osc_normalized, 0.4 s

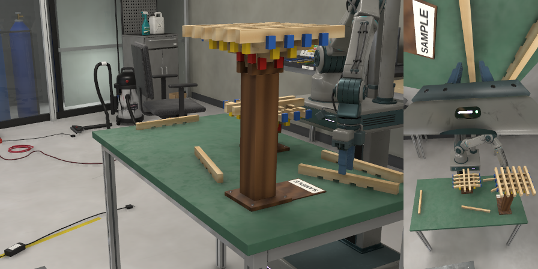R 389 456 825, 0 0 -100, -91 -42 0, 40. Base. Camera 1369 1476 1293, -44 -86 -26, -89 45 -1

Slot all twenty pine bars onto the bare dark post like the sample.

[0.002, -0.001, -0.146, 0.000, 0.000, 0.000, 0.28, 0.000, 0.000, 0.000]
